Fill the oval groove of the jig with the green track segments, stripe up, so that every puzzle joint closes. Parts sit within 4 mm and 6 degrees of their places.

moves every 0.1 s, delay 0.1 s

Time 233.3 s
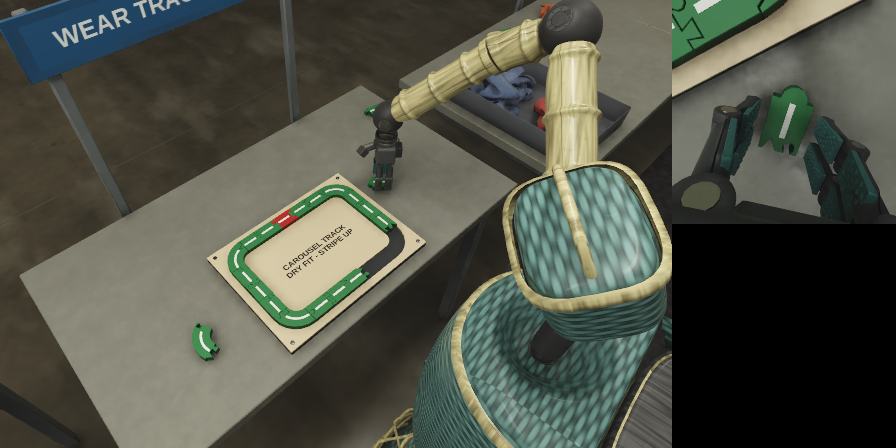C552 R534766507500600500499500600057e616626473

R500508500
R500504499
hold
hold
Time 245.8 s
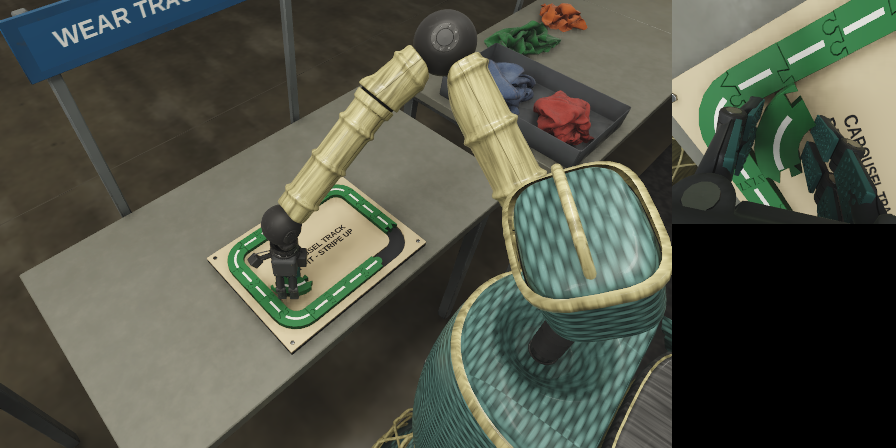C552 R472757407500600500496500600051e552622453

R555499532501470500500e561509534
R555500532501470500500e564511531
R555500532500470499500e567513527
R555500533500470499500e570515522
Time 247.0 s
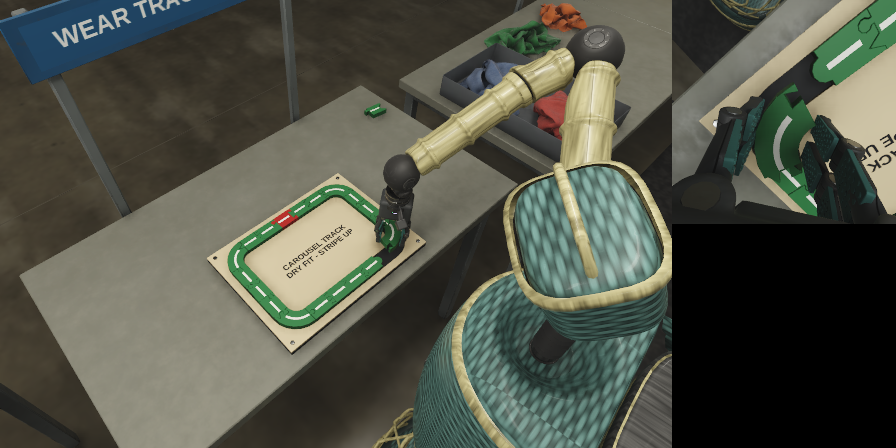C552 R538758446499600500401499517051e640645480

R505504504500494499500e505503500
R501502501
R500501500501500500500
hold
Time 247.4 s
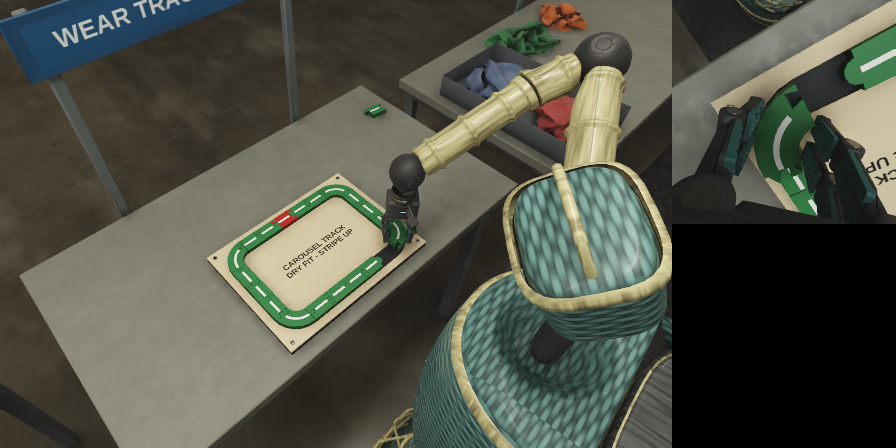C552 R541760449500600500400500504051e643648480

R500499500500500500500
hold
hold
R500501499
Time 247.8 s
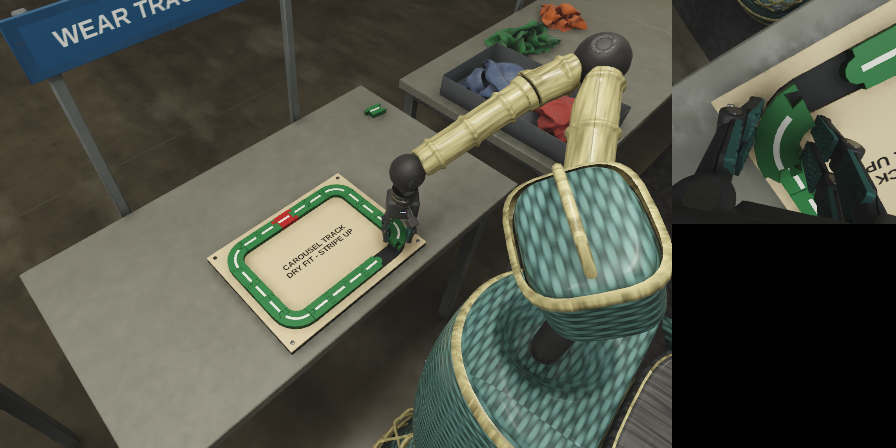C552 R541760449500600500400500504051e644648480

R500502499500501500500
R499503499
R499504499500501500500
R500506499
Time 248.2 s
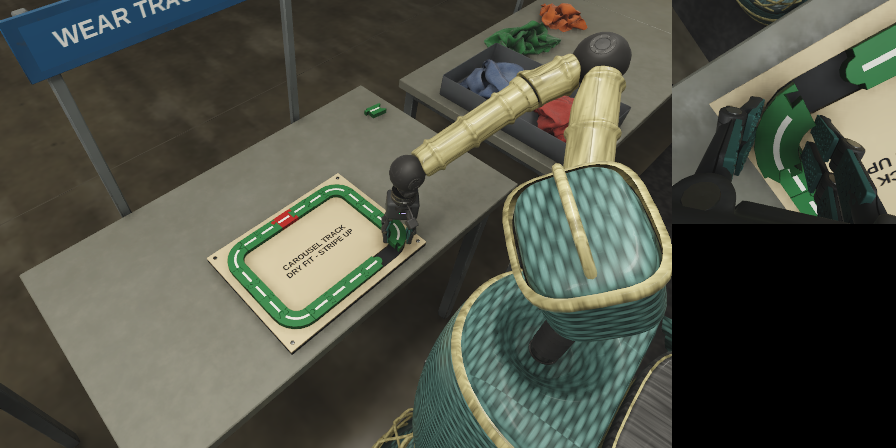C552 R541761449500600500400500505051e643648481

R500507499
R500507500
R500508500
R500506499
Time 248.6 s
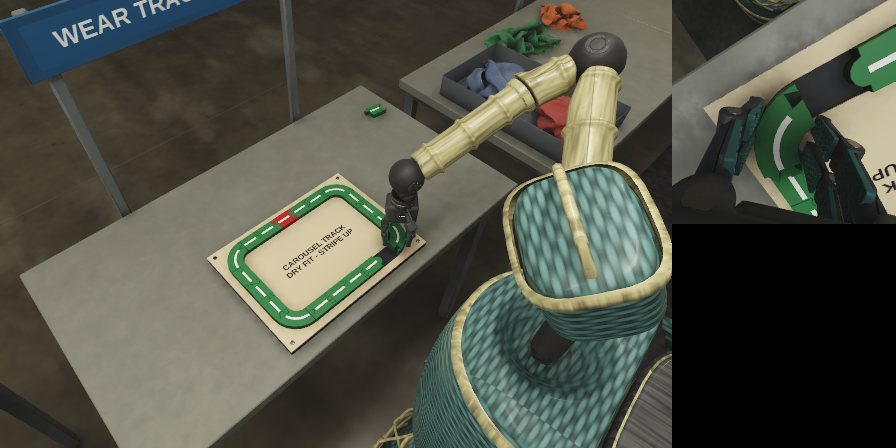C552 R541764449500600500400500506051e641648481

R500504499
hold
hold
hold
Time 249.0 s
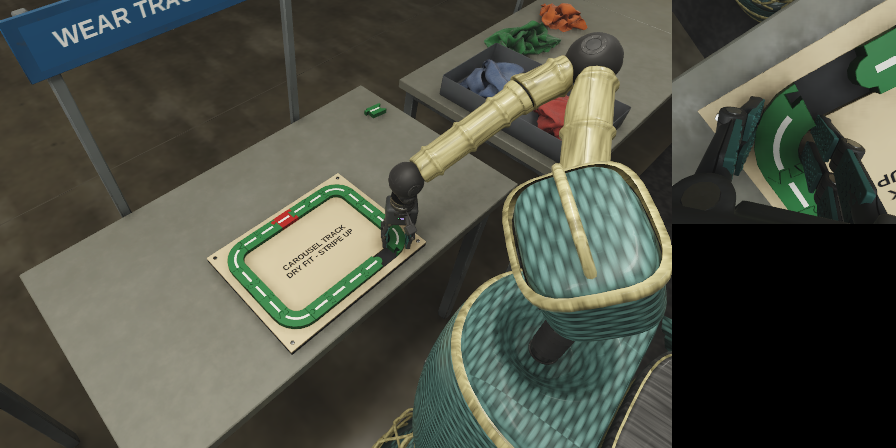C552 R541766449500600500400500506051e640649482

R500500500500500500510
R500500500500500500508
hold
hold
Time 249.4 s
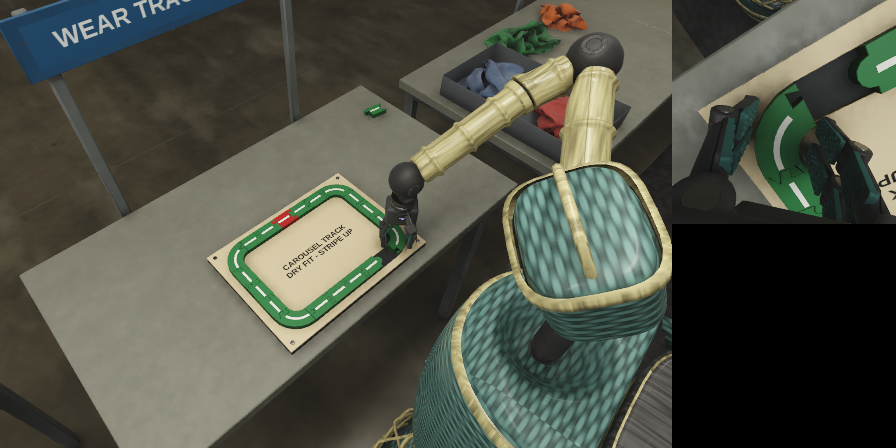C552 R541766449500600500400500506059e640649482

R499497499
R499492500
R500486503500501500500e509500497
R500483508500503500500e513501496
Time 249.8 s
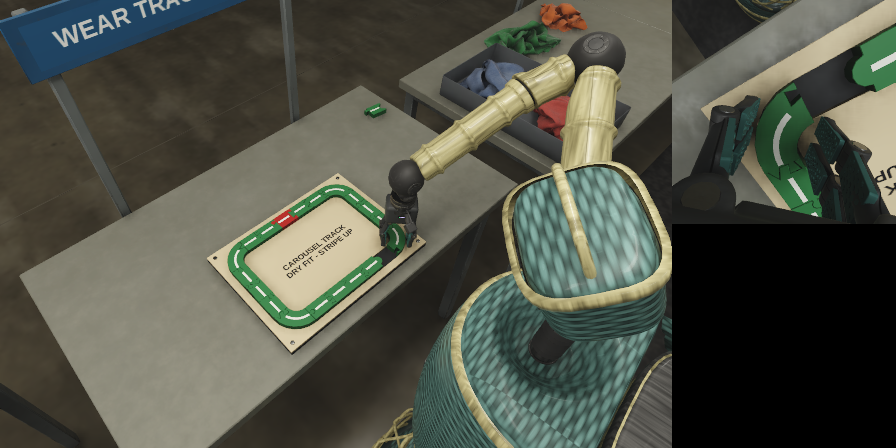C552 R541764449500600500400500506059e641648481

R499485517500505500500e513501496
R499491527500507499500e512503498
R498496536500508499500e512506500
R498499546500509500500
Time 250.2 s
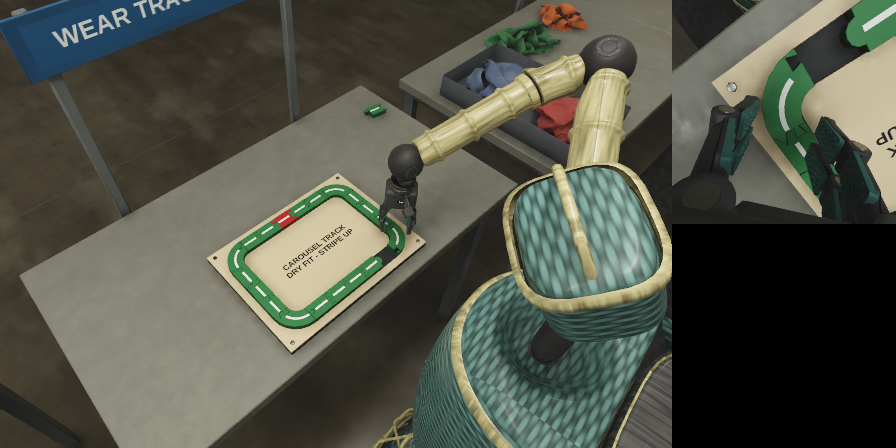C552 R541759458500600500401500514059e647649480

R498500553500510500500
R498500558501510500500
R497500560501509500500e500507503
R497500561501509500500e497507504
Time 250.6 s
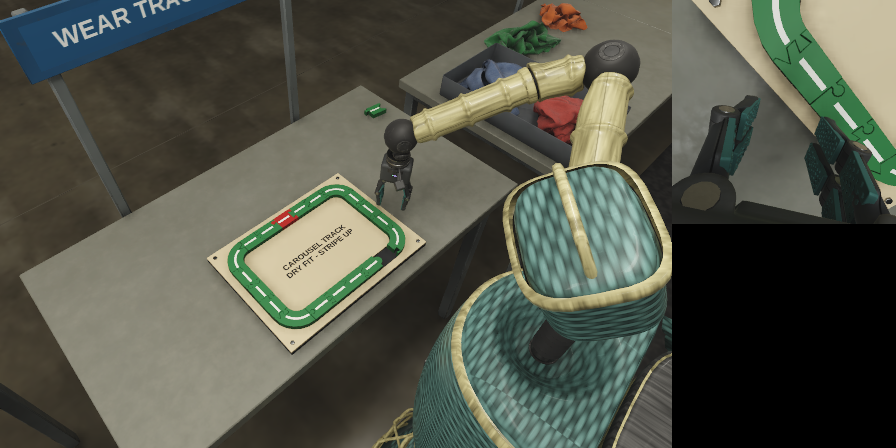C552 R540759482500600499404500529059e650652480

R498500561501509500500e493504504
R498500560501509500500e488504505
R497500560501509500500e486502505
R497500561501510500500e482501506
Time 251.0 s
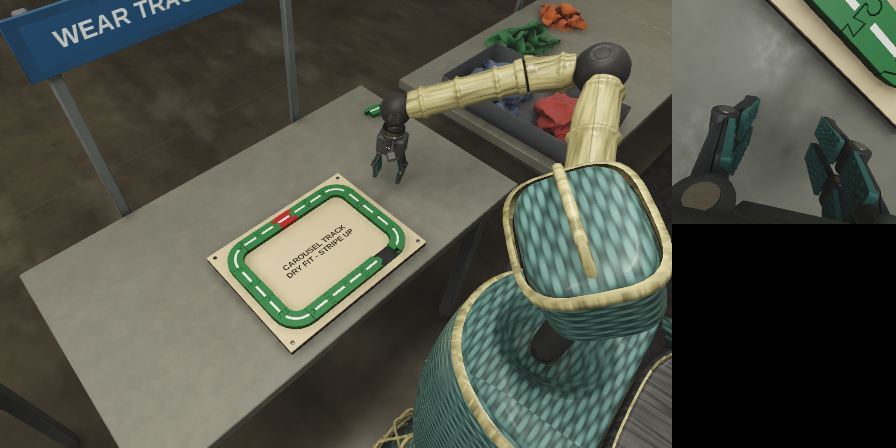C552 R539759509500600499409501542059e647655482

R497499561501510500500e480502507
R497499561501509500500e477503508
R497500560502509500500e474506509
R497500560502509500500
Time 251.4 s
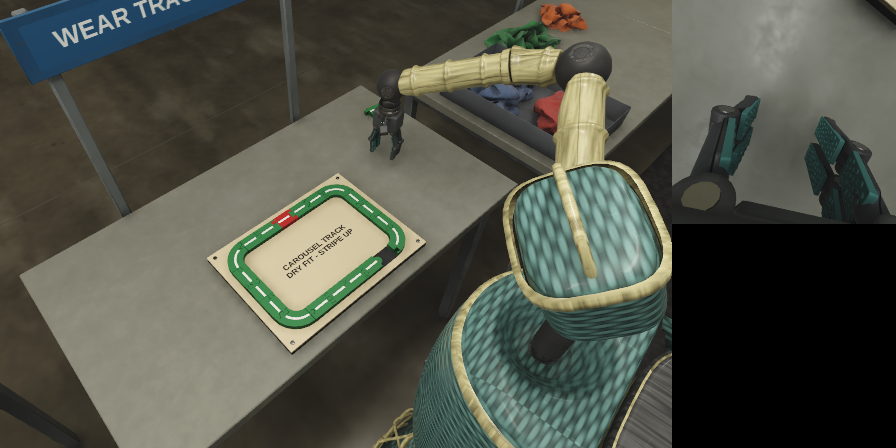C552 R538759540500600499417501556059e636657486

R497500561501509500500
R496499561501509500500
R496500560502510500500
R497500560502510500500e460519510
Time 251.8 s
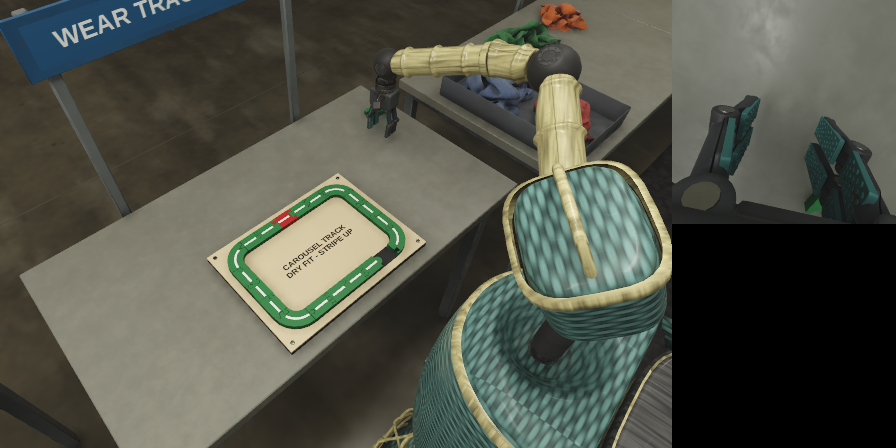C552 R537759563500600498425501566059e624660489

R497500558501509500500e458525509
R497502554501509500500e454527508
R496503547502509499500e454528505
R496504537502508499500
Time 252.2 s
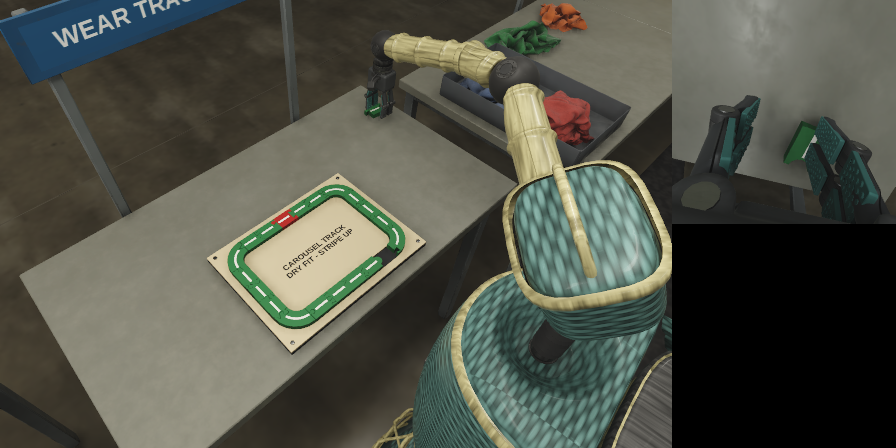C552 R536759588500600498435501576059e605670493

R498506527502507500500
R498507517502505500500
R498506508501503500500
R498504502
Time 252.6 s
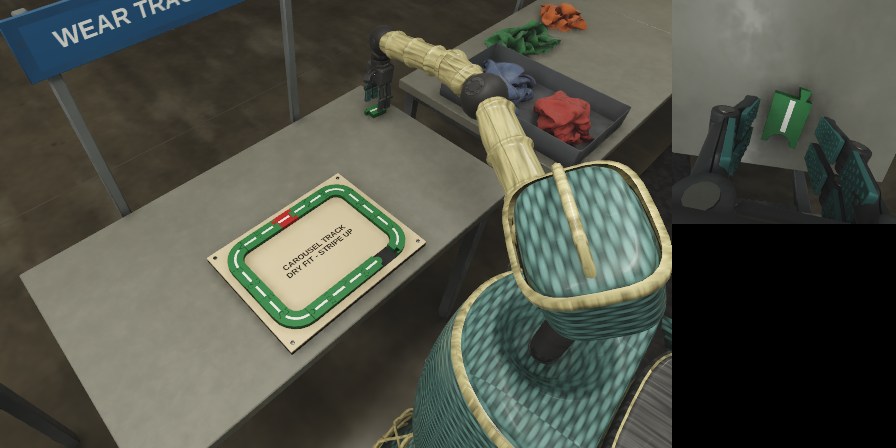C552 R535762599500600499443500582059e590682494

R499502500
hold
hold
R500503498
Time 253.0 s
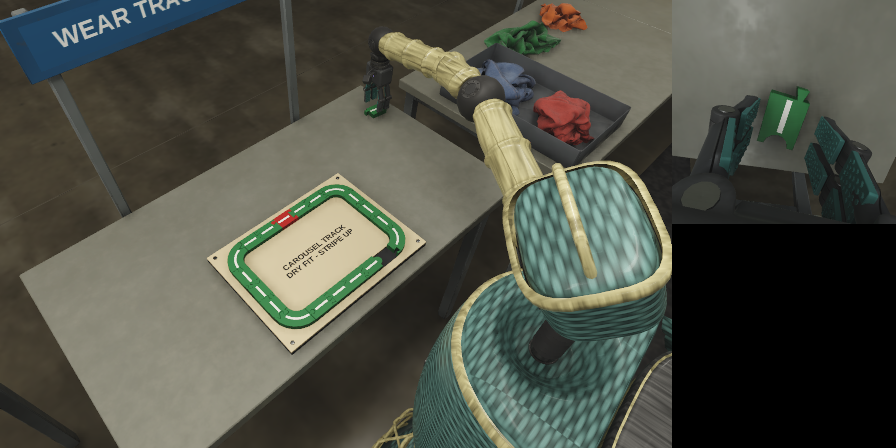C552 R535763599500600500443500582059e589684494

R500507498500501500500
R500510498
R500511498
R500510499
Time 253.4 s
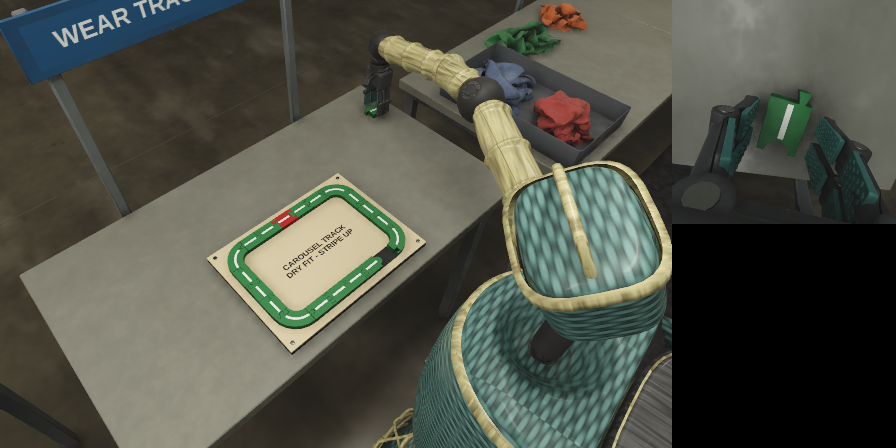C552 R535766599500600500444500583059e589685494

R500507499
hold
hold
R500499499
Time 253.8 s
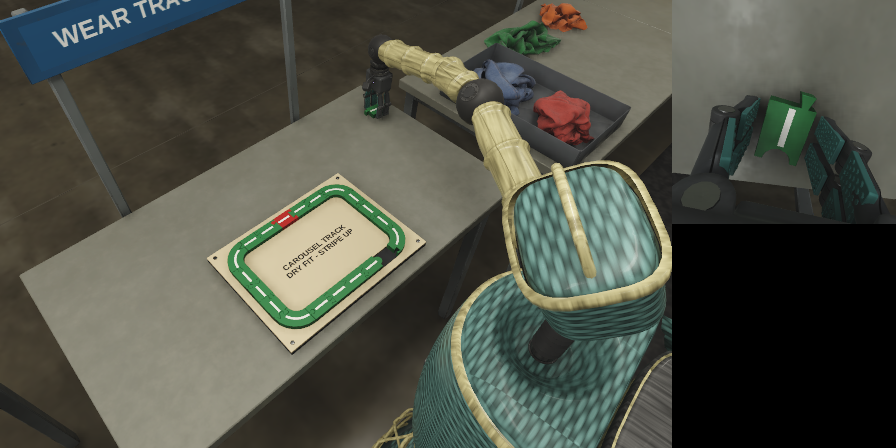C552 R535769599500600500444500583059e589686494

hold
R500499499500500500475
hold
hold
hold
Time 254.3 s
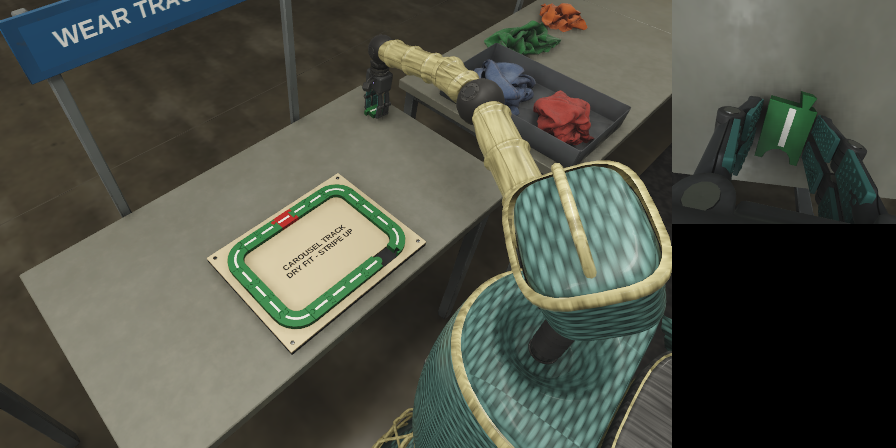C552 R535769599500600500444500583042e589686494

R499498499
R499492499500501499500
R500484498501502499500
R500477493501506500500
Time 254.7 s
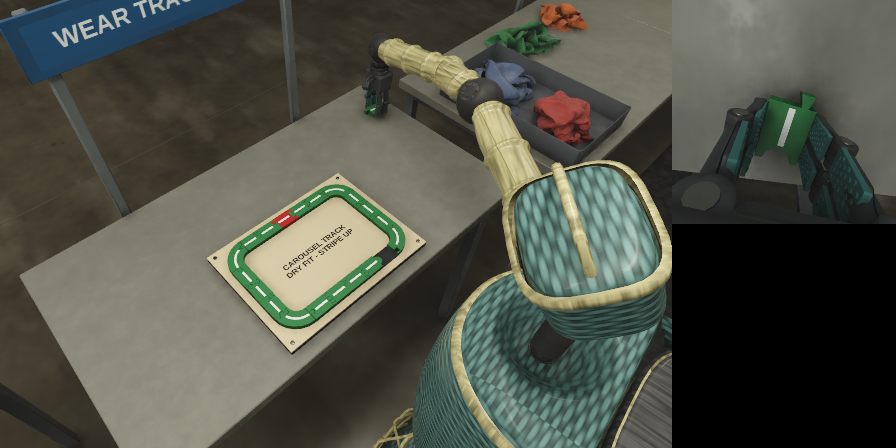C552 R535767599501600500445501583042e589686494

R500474486500512500500
R499478477500519500500
R498486467500524500500e533467496
R499493456499527500500
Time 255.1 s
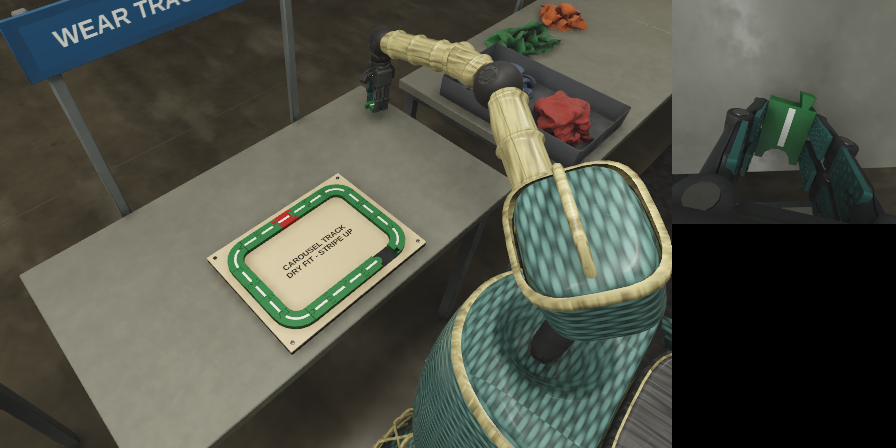C552 R535758591501600501465499594042e596673493

R499497448499528501500
R499499443499528500500
R498499439499528500500
R497499438499529500500e525470487
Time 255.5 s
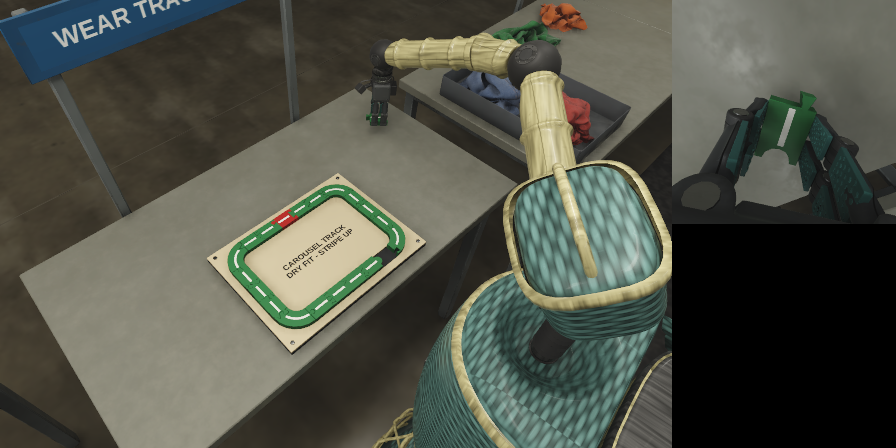C552 R535758569500600501506499600042e612658489

R498498438499529500500e521473487
R499499439499528500500
R498499439499528500500
R498499438499529500500
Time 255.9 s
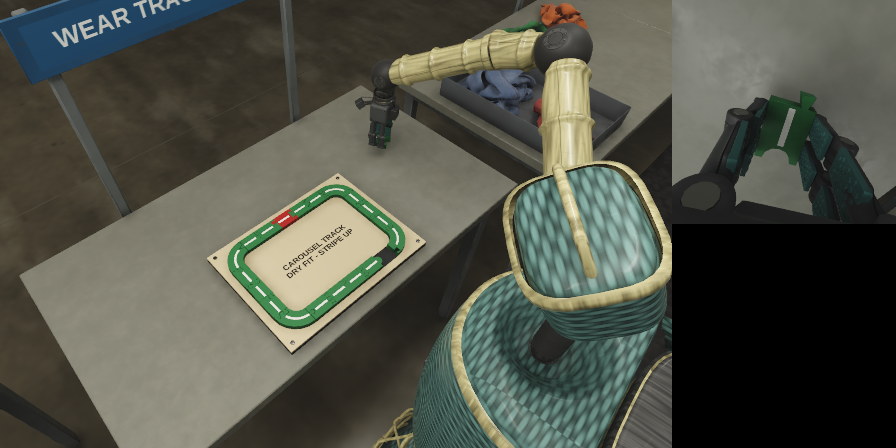C552 R534758542500600501548499588042e622644483

R498499438499529500500e499469483
R498499439499528500500e495469482
R498499440499528500500e489467480
R498499439499529499500e483466478
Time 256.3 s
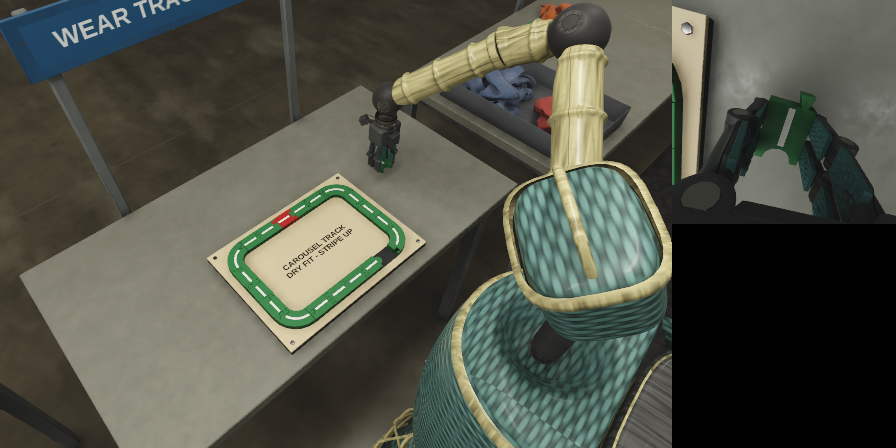C552 R534758515500600501581500559042e622630475

R497499438499529499500e478465476
R497499439499528500500e473465473
R498499440499528500500e469465470
R498499439499529500500e464465466
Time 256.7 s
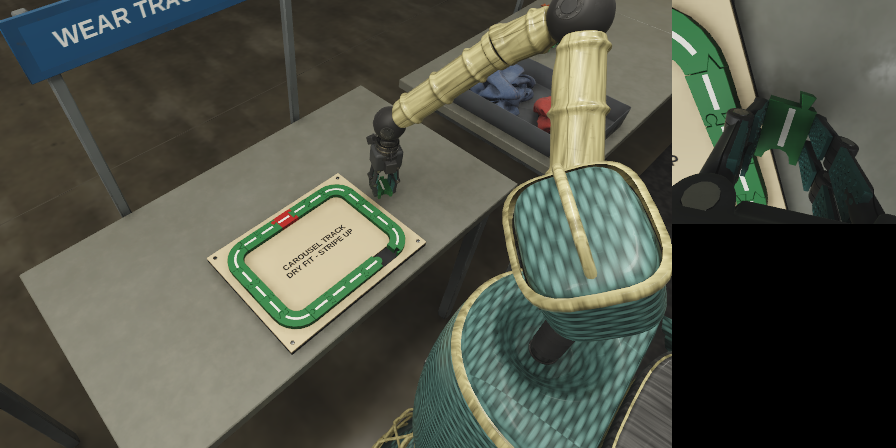C552 R533757488500600501598500519042e613614464

R497500439500529500500e459467463
R497500440500528499500
R498500441499528499500
R498500444499528500500
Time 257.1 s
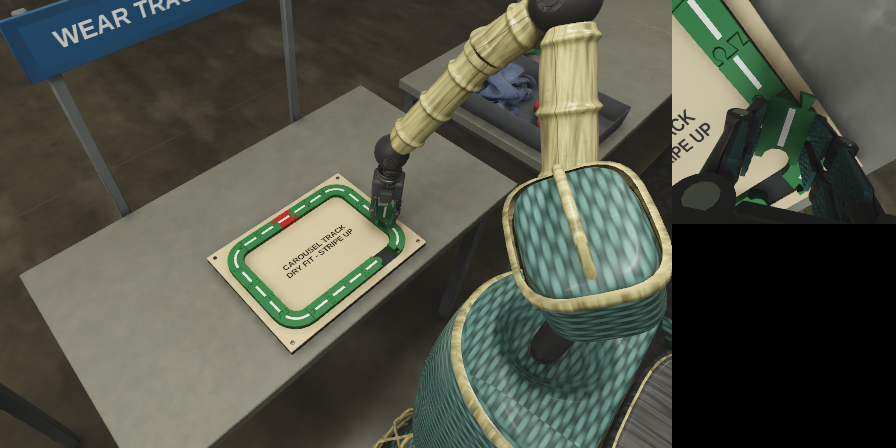C552 R533758461501600501597500476042e595598446

R497500449500528501500
R498502458500527500500e465487465
R498504468499525500500e472494475
R498506479499519500500e479498483
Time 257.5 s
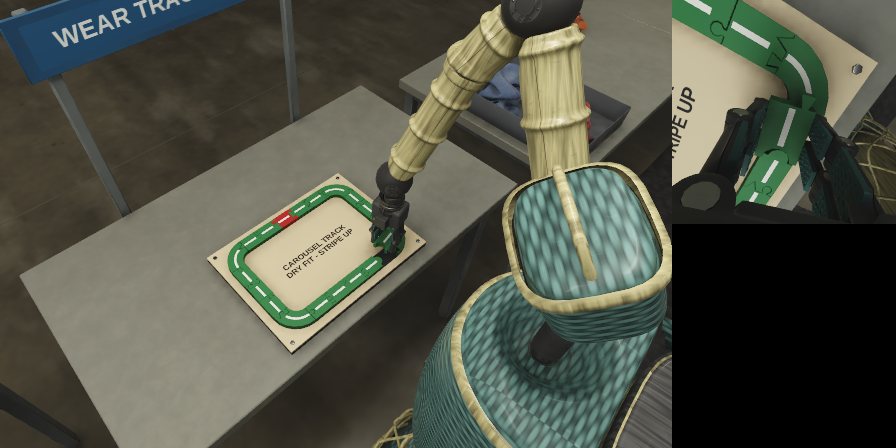C552 R533758440501600501579500438042e577589427

R498506487499512500500e485501490
R498504494500506500500e491501497
R499502498500502500500e495501500
hold
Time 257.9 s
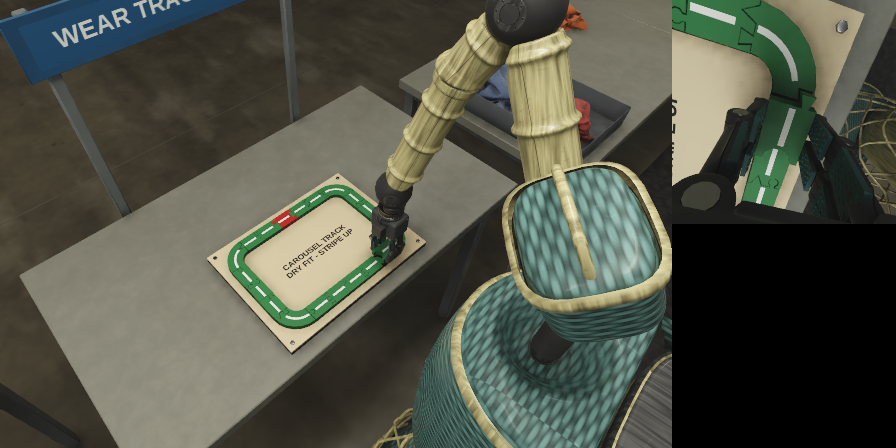C552 R532760435501600500568500426042e570589421

hold
R500500500
hold
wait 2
R500501500
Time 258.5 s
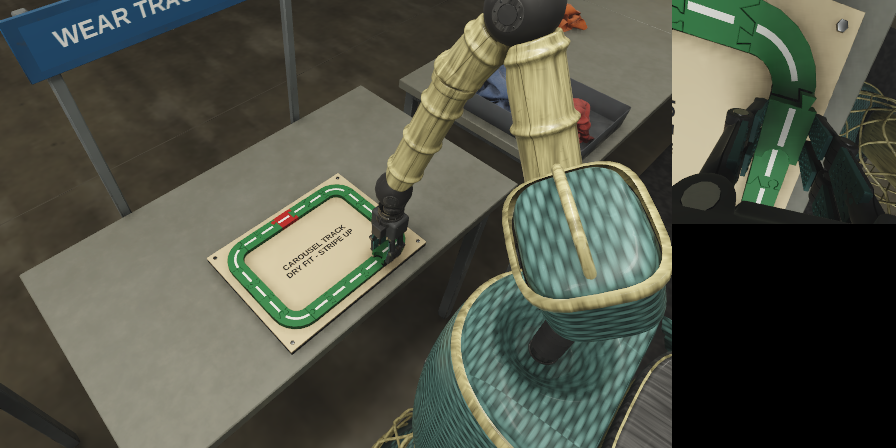C552 R532761435501600500568500426042e569589421

hold
R499502500
R499503500
R500506500
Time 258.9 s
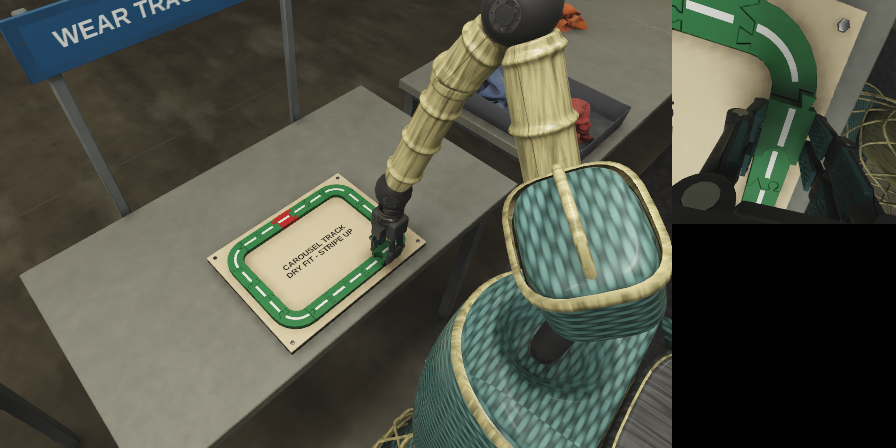C552 R532762435501600500568500426042e567590422

R500508500
R500508500
R500507500
R500505500
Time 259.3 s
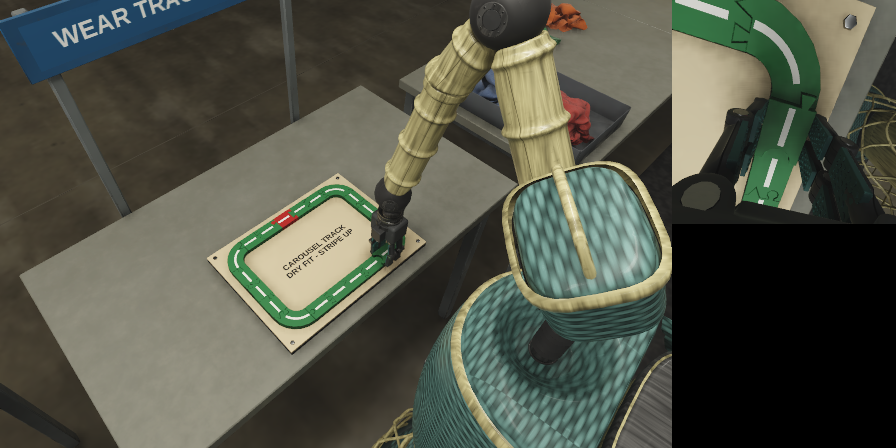C552 R532765436501600500568499426042e564591423

R500504500
hold
hold
hold
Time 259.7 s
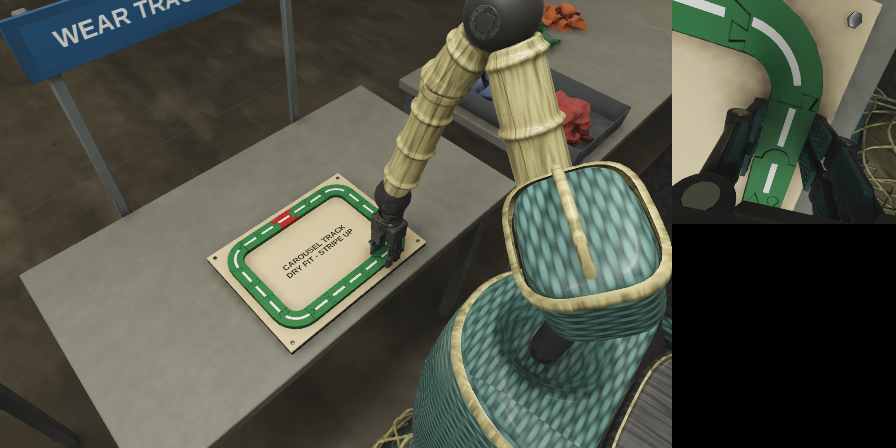C552 R532766436501600500568500426042e562593423

R500500499500500500537
hold
hold
hold
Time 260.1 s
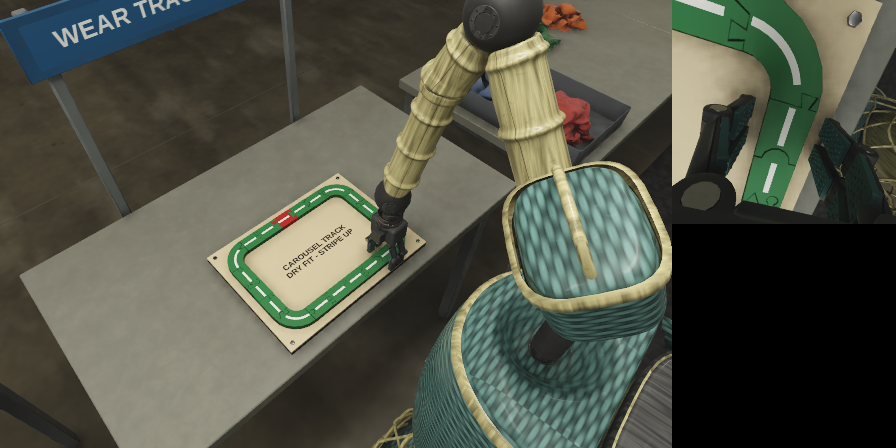C552 R532766436500600500568500426076e562593423

hold
hold
R500496500
R499490500
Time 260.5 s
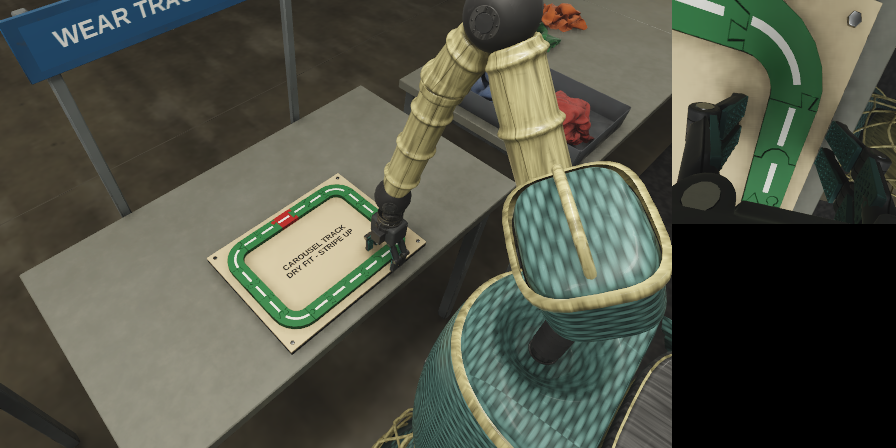C552 R532766436501600500568500426080e562593423

R497481502
R494471505
R490464509e541484496
R487459512e543486497
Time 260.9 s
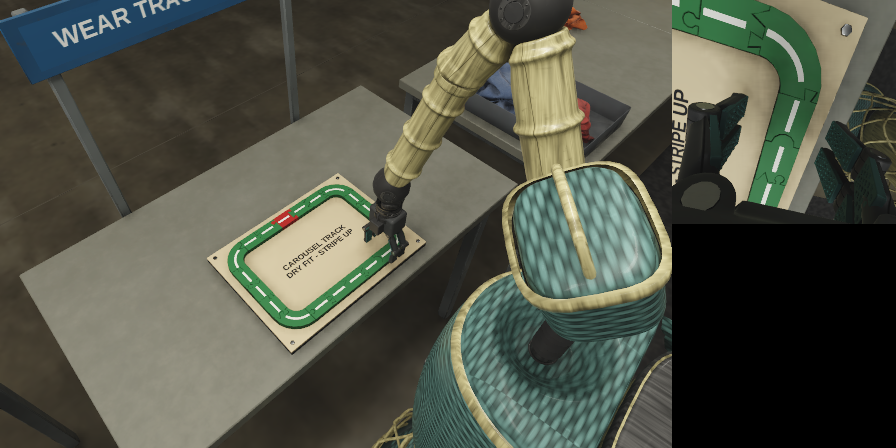C552 R530756437500600500568500426080e571588421

R485459514e538489496
R484462513e531492496
R486469512e523495497
R490477509e514496498
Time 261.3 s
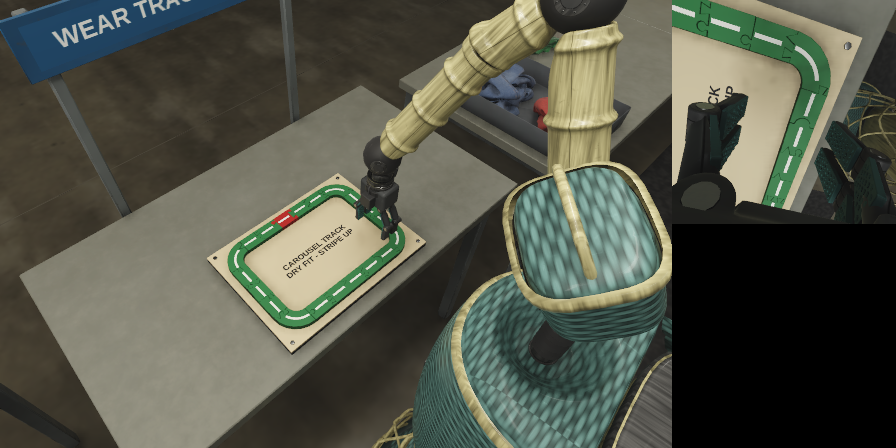C552 R524739443500600500568500426080e588583419

R494487505e507498499
hold
hold
hold
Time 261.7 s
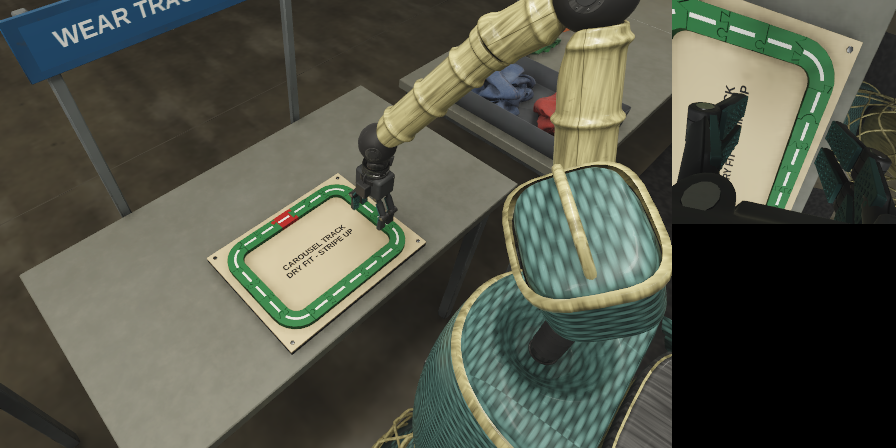C552 R522734445500600500568500426080e592582419

hold
hold
hold
hold
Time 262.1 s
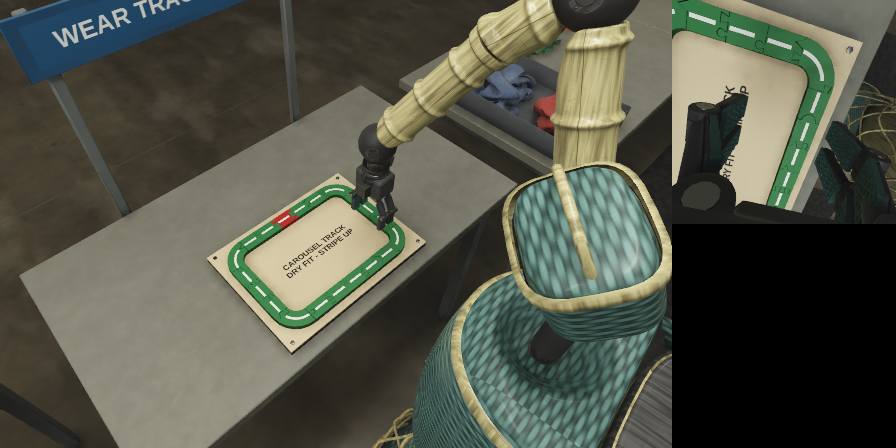C552 R522734445500600500568500426080e592582419

hold
hold
hold
hold
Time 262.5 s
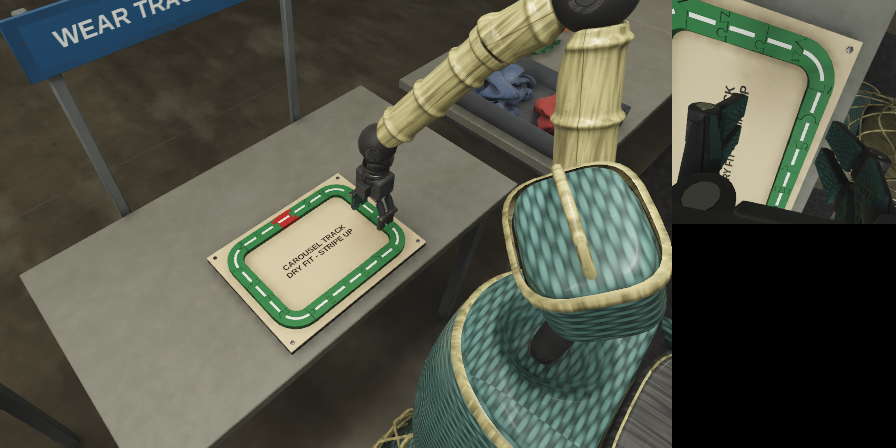C552 R522734445500600500568500426080e592582419

done
